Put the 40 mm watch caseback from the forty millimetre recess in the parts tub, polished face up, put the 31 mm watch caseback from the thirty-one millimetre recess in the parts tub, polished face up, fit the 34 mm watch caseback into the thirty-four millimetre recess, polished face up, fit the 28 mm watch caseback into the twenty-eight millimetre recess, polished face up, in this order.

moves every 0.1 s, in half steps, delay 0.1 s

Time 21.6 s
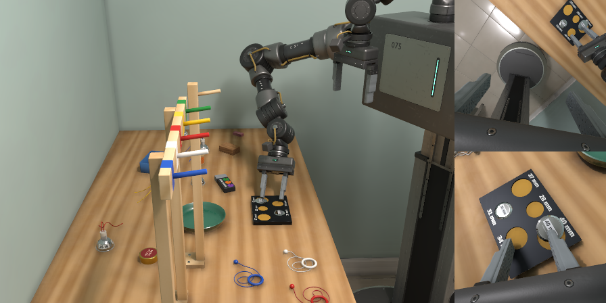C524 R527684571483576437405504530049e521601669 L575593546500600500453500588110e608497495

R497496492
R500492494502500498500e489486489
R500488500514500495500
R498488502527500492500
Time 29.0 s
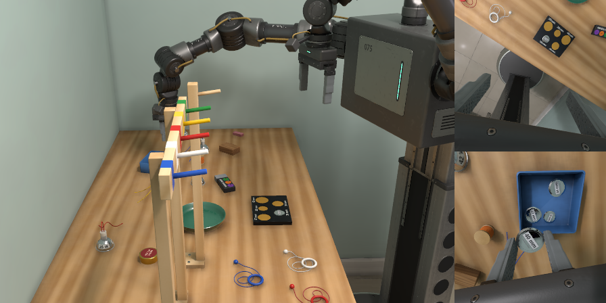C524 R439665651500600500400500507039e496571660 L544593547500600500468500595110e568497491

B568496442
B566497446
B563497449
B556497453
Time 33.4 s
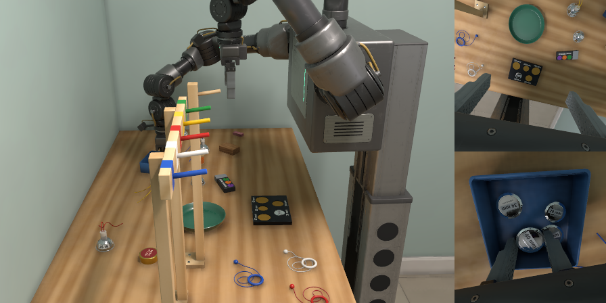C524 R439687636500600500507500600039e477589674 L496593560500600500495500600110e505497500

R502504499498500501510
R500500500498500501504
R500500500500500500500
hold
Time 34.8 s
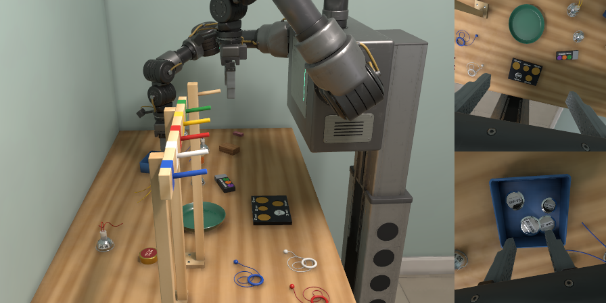C524 R439669637499600500507500600043e477577677 L496593560500600500495500600110e505497500

R502470499e499466498
hold
hold
hold
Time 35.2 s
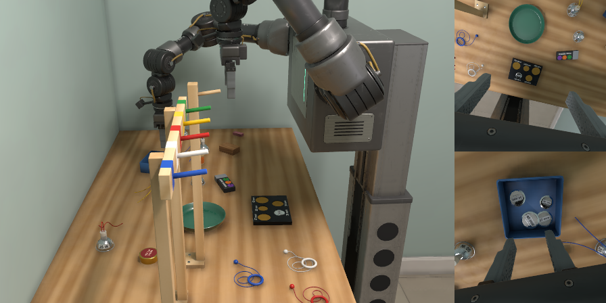C524 R439665636500600500507500600043e477573677 L496593560500600500495500600110e505497500

hold
B497500503
B489500513
B477499528
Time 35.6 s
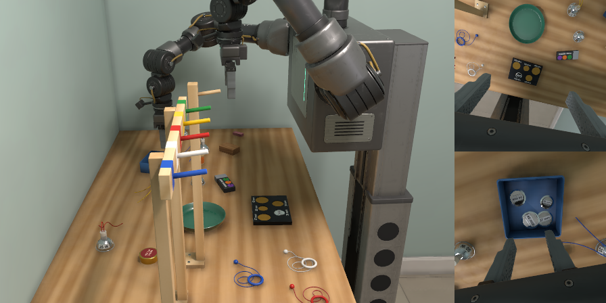C524 R439666635500600500505500600043e477573675 L497594559500600500493500600110e508497499

R504496495 B465499543
L511496494 B455498553
B446497564
R504496498 B441496571
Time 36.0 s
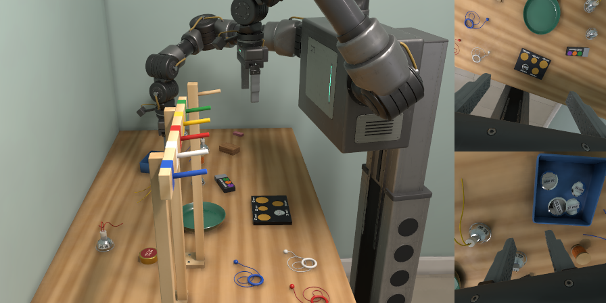C524 R447665615500600500490500600043e478573661 L516593549500600500478500598110e535497491

L503500501 B438496575
L502500501 B439496573
B440496572
B446497566
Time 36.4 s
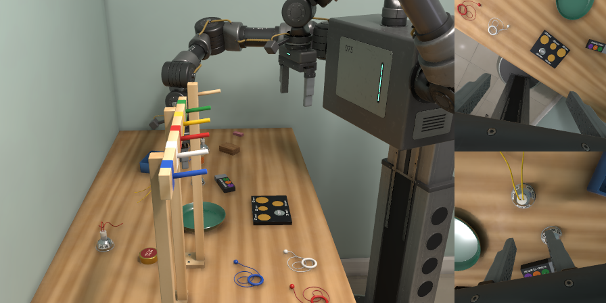C524 R463665590500600500469500595043e483573642 L545593540500600500458500591110e575497488

B453497557
B463498545
B475499530
R494504502 L492502500 B488499513
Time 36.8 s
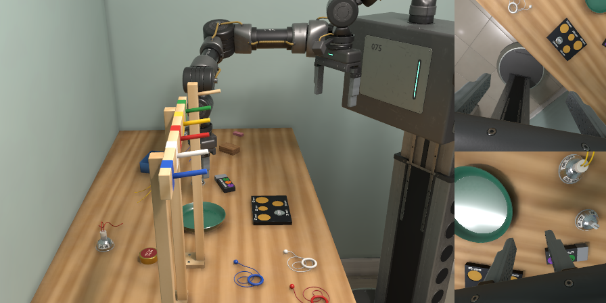C524 R476665576499600500456500590043e489573630 L565593538499600500446500584110e601497491

R492506504 L490502502
hold
R498502500
hold
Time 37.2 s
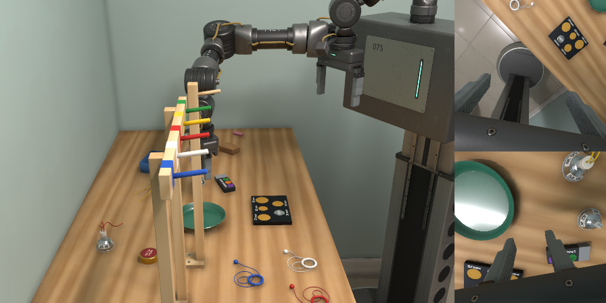C524 R476666576500600500456500590043e489573631 L564594539500600500445500584110e602497491

hold
hold
hold
hold
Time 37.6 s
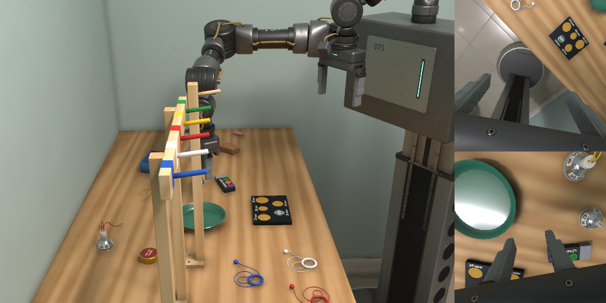C524 R476665576500600500456500590043e489573630 L565593539500600500445500584110e602497491

hold
hold
R524500492496490508497
R548502482492476514500
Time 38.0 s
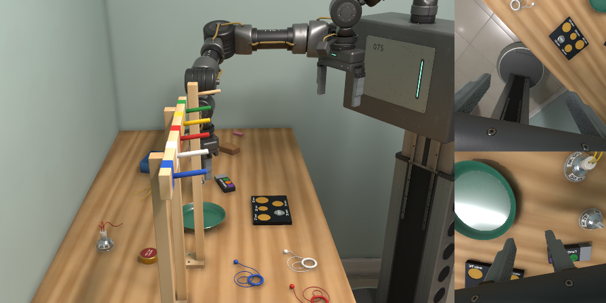C524 R477665575498600499454500589043e489573631 L565593538500600500445500584110e602497491

R580506471488460524500
R604506461482448530500
R622506455474442532500
R628506451470440530500
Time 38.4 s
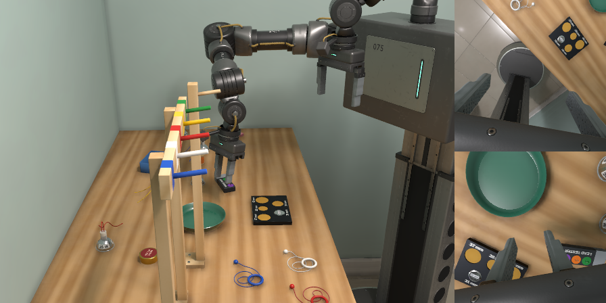C524 R496667568482597484428498569040e489576632 L565593538500600500445500584110e602497491

R626508451468440526500
R622512453466440522500e510576516
R594524463468448516500e523596564
R564534474472458510500
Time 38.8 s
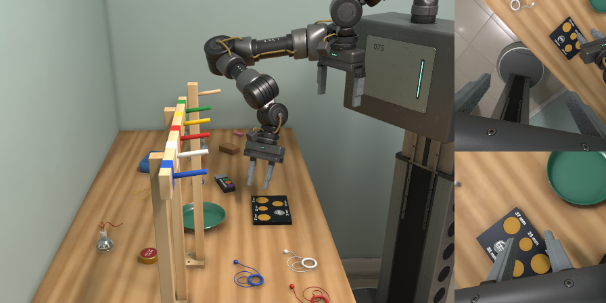C524 R520669559480587455407497536040e491591635 L565593538500600500445500584110e602497491

R540542484474464508500
R524544490476468508500
R508544494480474506500
R498530496486484504500
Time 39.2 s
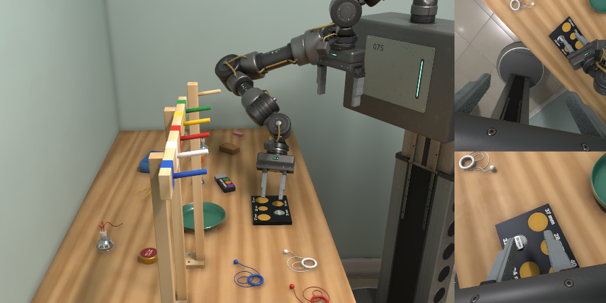C524 R527678557488579439401496515040e502608655 L565593539500600500445500584110e602497491

hold
hold
hold
hold
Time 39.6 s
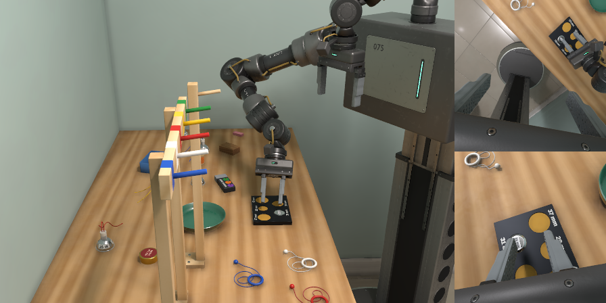C524 R526679557489576437401496513040e504610658 L565593538500600500445500584110e602497491

R500512500
R498522498
R498524498
R498516498
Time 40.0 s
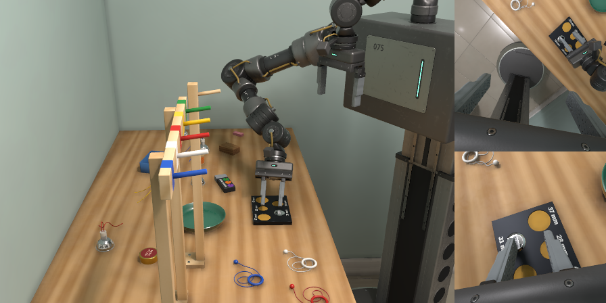C524 R526683556489576437401496513040e505612658 L565593538500600500445500584110e602497491

R500510500
R500508500
R500508502
R500510502
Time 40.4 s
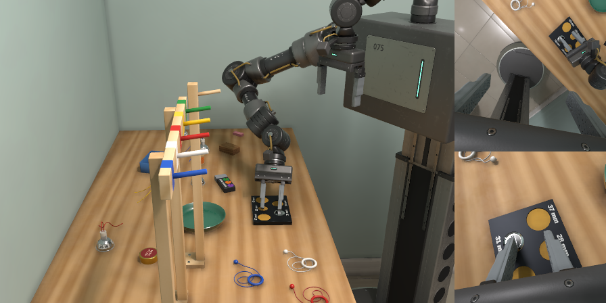C524 R526684556489576436401496513040e506613658 L565593539500600500445500584110e602497491

R500512504
R500512506
R502512508
hold
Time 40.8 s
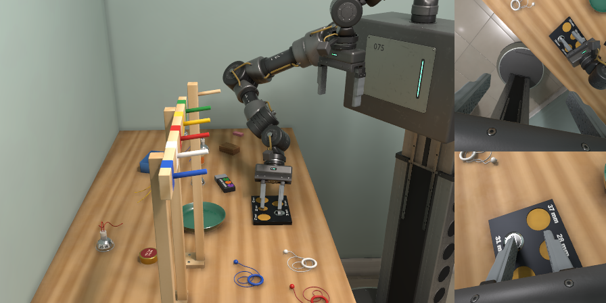C524 R526684556489575435401497513040e506613659 L565593538500600500445500584110e602497491

R502510510
hold
R500510510
R500510508
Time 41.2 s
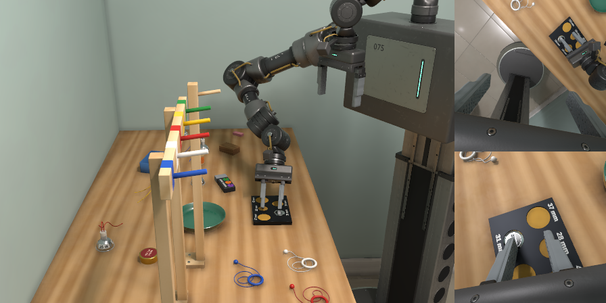C524 R526684557489576435401497513040e507613660 L565593538500600500445500584110e602497491

hold
hold
R498510504
R498510498
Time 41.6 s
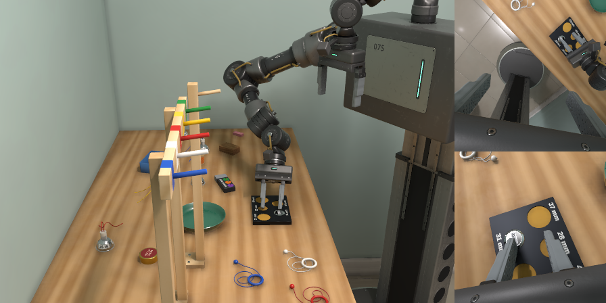C524 R526684557489576435401497513040e507613660 L565593538500600500445500584110e602497491

R498508494
R496506490
R496504484
R496504480
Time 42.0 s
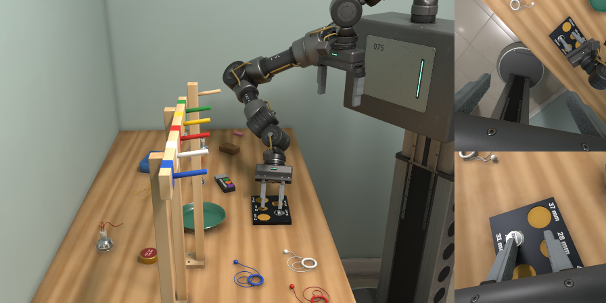C524 R526684556489576436401497512040e506613658 L565593539500600500445500584110e602497491

R498502484
R498500488
R498498490
R500494494502500500500
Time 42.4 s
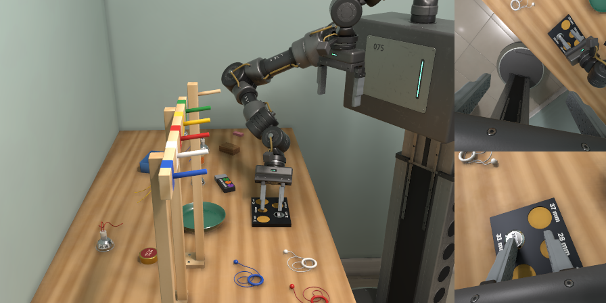C524 R526684554489576436401496512040e505614655 L565593539500600500445500584110e602497491

R502490498514498498500
R506488500528498494500
R510492496542498492500e437438358
R514498494554498492500e438426307
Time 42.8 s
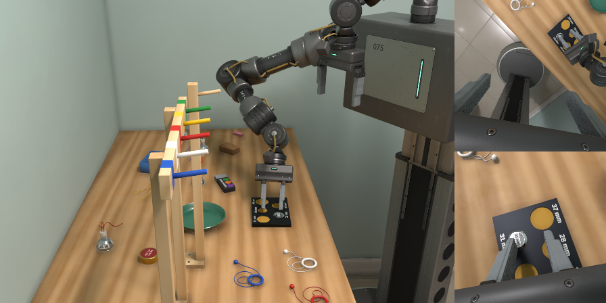C524 R527682553493586449401498510040e497607642 L565593539500600500445500584110e602497491

R516498490562498493500e458420280
R516498490568500491500e488422278
R516496490562500493500e508426308
R512494496548500494500e517438360
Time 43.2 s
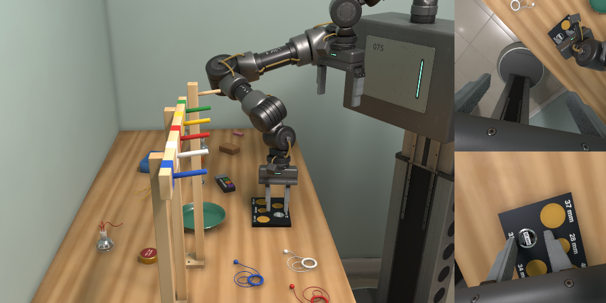C524 R531682551499599487400500509040e493593602 L565593538500600500445500584110e602497491

R508494498530500498500e515456412
Re508480460
hold
hold
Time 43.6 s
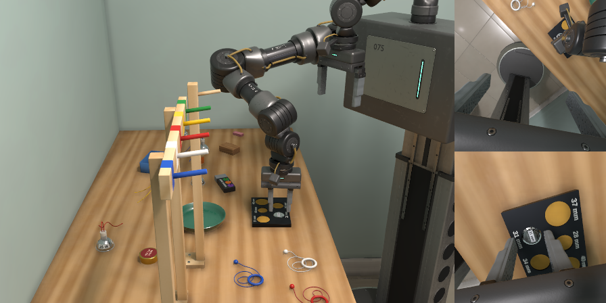C524 R531682551500600500400500509040e495587591 L565593538500600500445500584110e602497491

hold
R498500500488500502500
R494498502472502504500
R488498506452502506500
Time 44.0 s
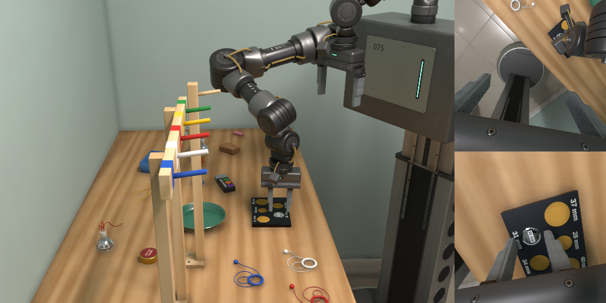C524 R531681551498600492400499509040e493588597 L565593538500600500445500584110e602497491

R482496508438502510500
R480494512434504511500
R480492512436506511500
R482492512448504510500
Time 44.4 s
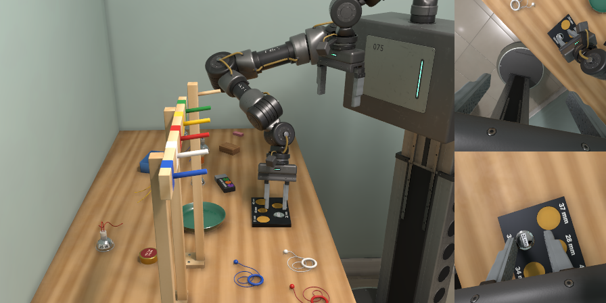C524 R528681552492588452401498512040e494601633 L564593539500600500445500584110e602497491

R482492510460504508500
R486492504474502506500
hold
hold
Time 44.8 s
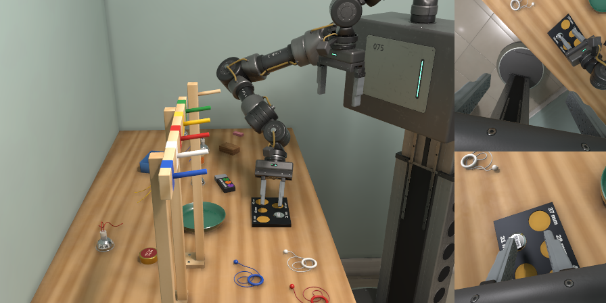C524 R525679554488577437401496514040e501608653 L565593539500600500445500584110e602497491

hold
R500500500
R500502500
R500512500
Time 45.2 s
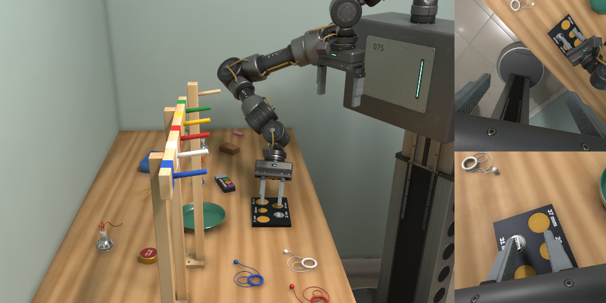C524 R525680554488577437401496514040e502609653 L565593538500600500445500584110e602497491

R500520498
R502522500
R502516500
R500510500
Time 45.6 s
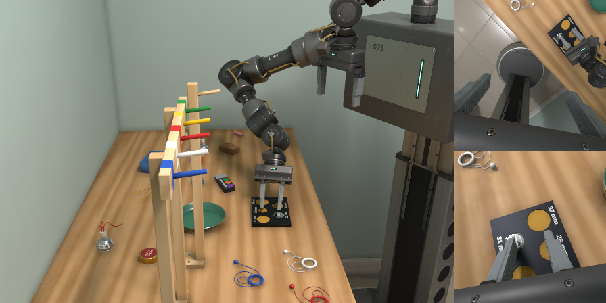C524 R525683554488577437401496514040e503611654 L565593538500600500445500584110e602497491

R500508500
R500508500
R500512500
R502512504
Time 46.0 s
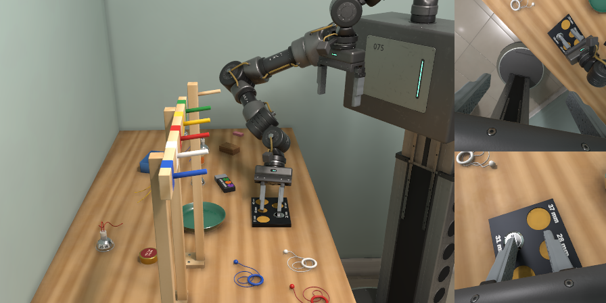C524 R525684554488576436401497514040e503612654 L565593539500600500445500584110e602497491

hold
R502510506502500502500
R502510508
hold
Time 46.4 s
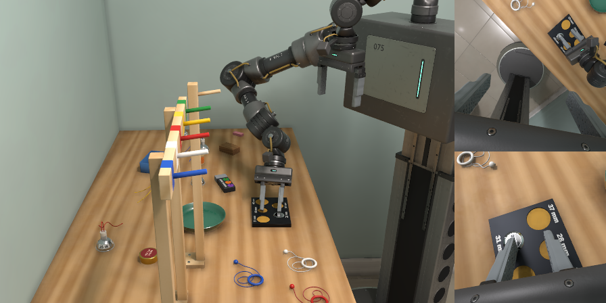C524 R525684554488575436401497515040e504612655 L565593538500600500445500584110e602497491

R502512508e498498498
R502512508
R502510508
R502510508
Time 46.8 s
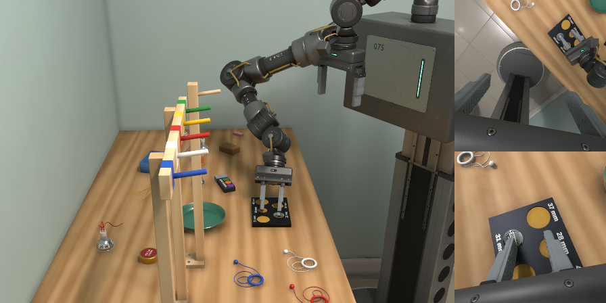C524 R525684554488575435401497515040e504612655 L565593538500600500445500584110e602497491

hold
R500510504
R498510498
R498508492
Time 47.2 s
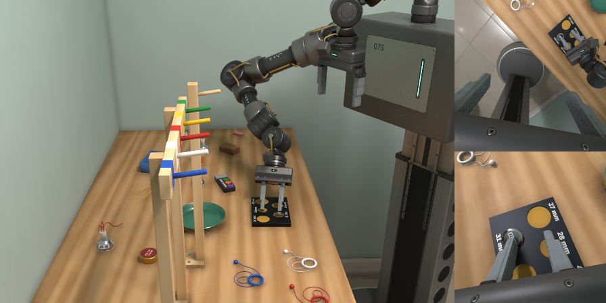C524 R526684555488576436401497515040e504612655 L565593539500600500445500584110e602497491

R496506488
R496504484
R496504482
R496502482
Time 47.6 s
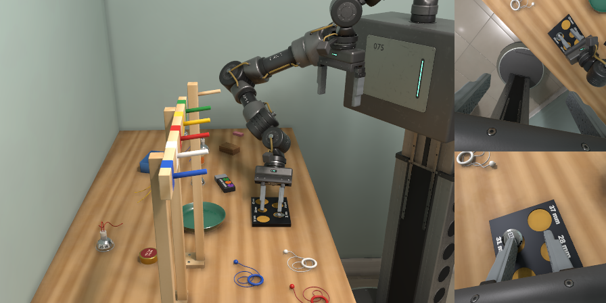C524 R525684553488576436401497514040e503612652 L565593539500600500445500584110e602497491

R498500486
R498498492
R500494498504500500500
R504490500514500496500
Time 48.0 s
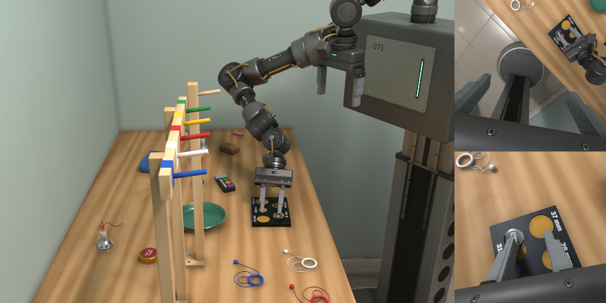C524 R525684551488577437401496514040e502612650 L565593538500600500445500584110e602497491

R508488500528498494500
R512492496544498492500
R514496492556498490500
R514498490564498491500e472416286
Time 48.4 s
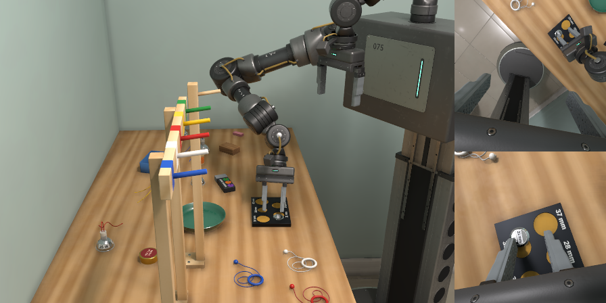C524 R528682550494591458401498512040e493601626 L564593539500600500445500584110e602497491

R518498490568500491500e498424292
R516496492560500492500e517444328
R514494496544502494500e521458382
R508496500526500496500e515472434
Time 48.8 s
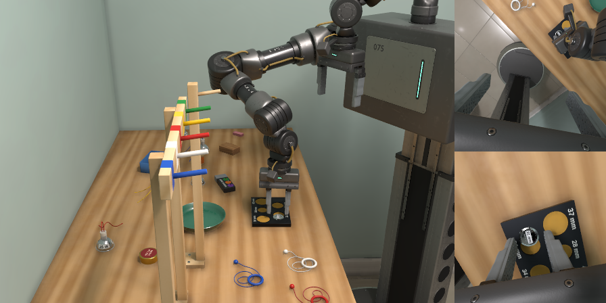C524 R531682548499600495401500511040e494589594 L565593538500600500445500584110e602497491

R504498500512500498500
R500500500
hold
hold
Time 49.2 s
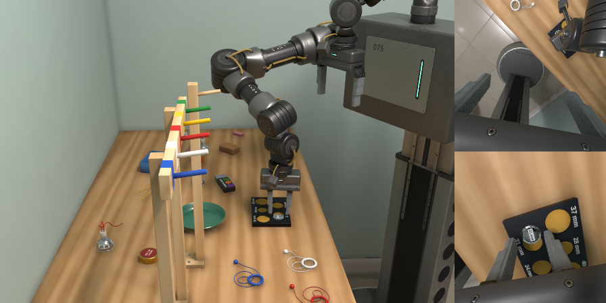C524 R531682548500600500401500511040e495587590 L565593538500600500445500584110e602497491

R500512500
R498524498
R498526500
R498516500
hold
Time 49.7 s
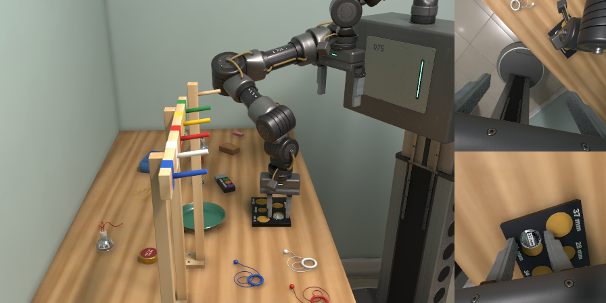C524 R531686548500600500401500511040e496590590 L565593538500600500445500584110e602497491

hold
hold
R500502498500500500486
hold
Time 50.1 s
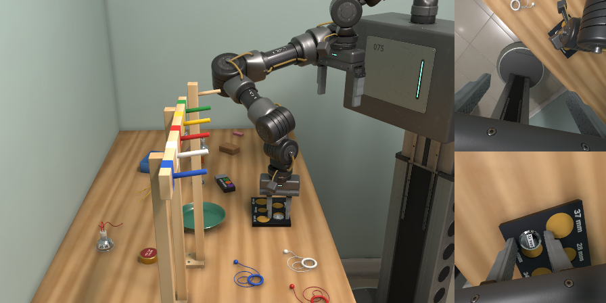C524 R531686548500600500401500511040e496590590 L565593538500600500445500584110e602497491

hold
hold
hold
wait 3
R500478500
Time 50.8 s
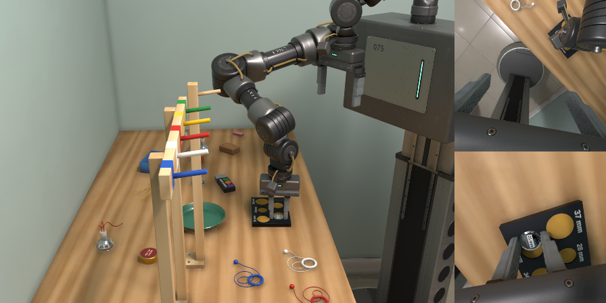C524 R531686548500600500401500511030e496590590 L565593538500600500445500584110e602497491

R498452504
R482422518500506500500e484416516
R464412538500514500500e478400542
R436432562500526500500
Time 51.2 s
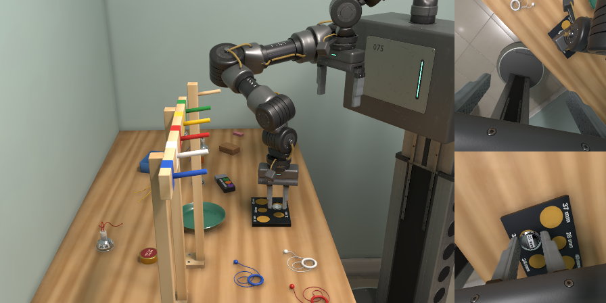C524 R527673551499600499401499515031e493577593 L565593538500600500445500584110e602497491

R415470583502534498500
R401492597502540498500
R399500597500540500500
R401500597500540500500e499488626
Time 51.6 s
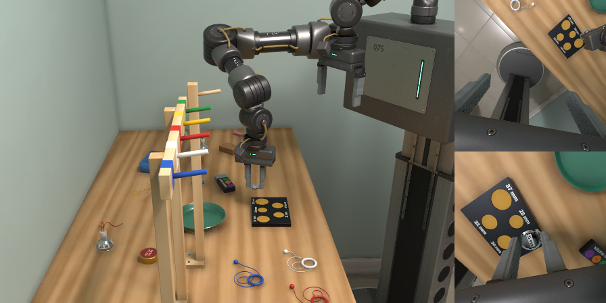C524 R509669569500600500408500540030e489573619 L564593539500600500445500584110e602497491

R403500593500538502500
R403498593500540502500
R403500595500540500500
R403500595500538500500
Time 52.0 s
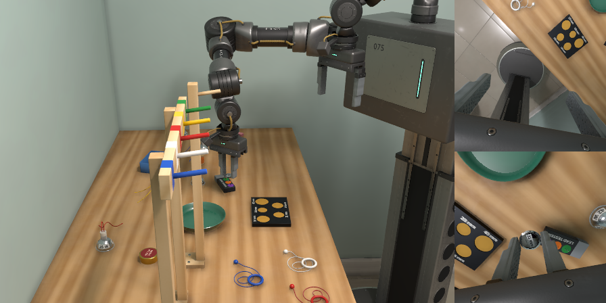C524 R490669587500600499422501563030e491572641 L565593538500600500445500584110e602497491

R401500595502538500500
R403500593502538502500
R403498593500540502500
R405500593500540502500
